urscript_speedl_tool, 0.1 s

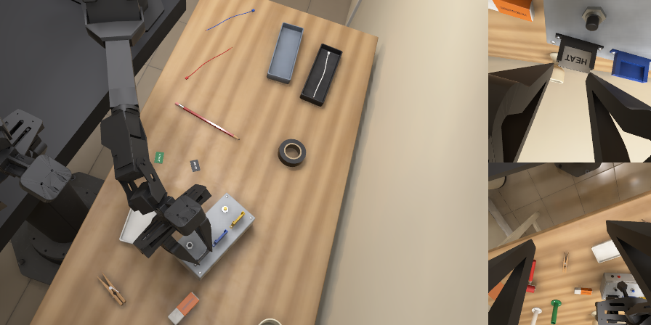R -274 612 224, -3 100 -3, 42 4 91, 66. L 14 729 150, 59 61 -53, 66 0 75, 31. Camera 810, 11 90 42, 99 -12 0

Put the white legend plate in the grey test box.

speedl(in_tool([0.000, 0.000, 0.000, 0.00, 0.00, 0.00]), a=5) # right
rq_move(0) # right
speedl(in_tool([-0.010, 0.003, -0.016, 0.00, 0.00, 0.00]), a=5) # left
rq_move(135) # left
